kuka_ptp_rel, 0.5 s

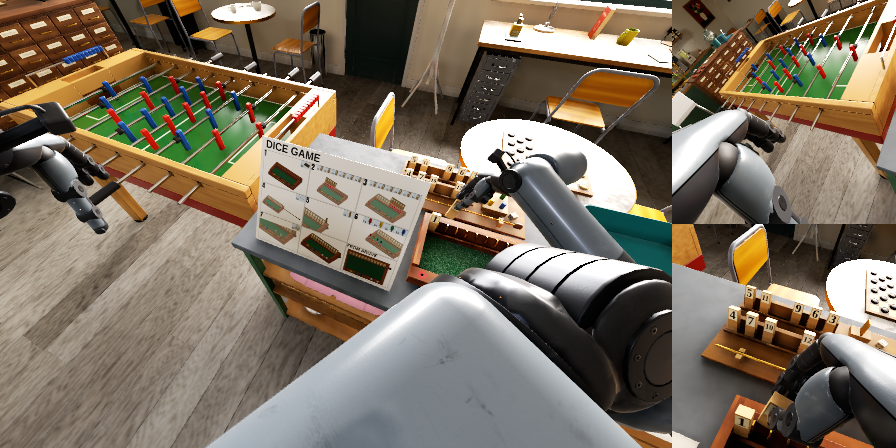R joints -49 37 44 128 59 -70 54, 277 -560 131, 21 43 -88, 50 -82 -28, 9, tips 17 33 123, 25 58 124, 6 57 125, -13 42 57. L joints 60 65 -39 134 61 -97 72, 516 124 354, 0 0 -100, -100 0 0, 96, tips 17 13 122, 29 -106 123, 6 -107 125, -18 -107 121. Torso joints 719. Base. Head -34 54. Camera 110 -40 624, 49 -33 -81, -56 -83 0

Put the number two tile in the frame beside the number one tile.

R: PTP_REL {A1 0.16, A2 -0.92, A3 -1.87, A4 -0.32, A5 -1.20, A6 1.27, A7 -0.47}
R: GRIP(0.6)
L: PTP_REL {A1 -0.19, A2 0.25, A3 0.24, A4 0.23, A5 0.11, A6 0.07, A7 0.01}
